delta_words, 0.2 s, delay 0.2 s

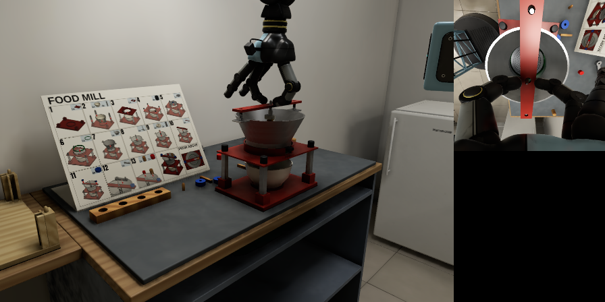R 111 142 887, -3 100 0, -68 -2 73, 22, tips 0 -26 158, 30 126 156, 0 19 160, -30 127 155. Base. Camera 393, 0 29 96, 100 0 0

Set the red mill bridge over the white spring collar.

R down 9 close 14t500503498i500500500m500496497r500500500 B500500500
